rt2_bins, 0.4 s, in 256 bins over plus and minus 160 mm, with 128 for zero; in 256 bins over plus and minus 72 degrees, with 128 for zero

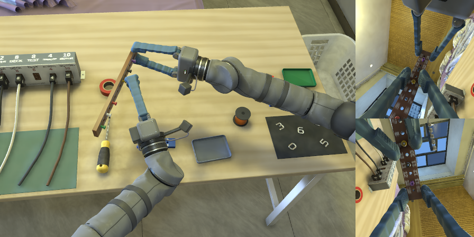R 773 65 245, 73 69 0, 0 0 100, 29. L 689 123 243, 95 -18 27, 23 -19 -95, 18. Camera 175 340 942, 44 -31 -84, -52 -86 5

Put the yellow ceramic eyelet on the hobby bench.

0 128 128 128 128 128 128 222 131 131 128 128 128 128 218
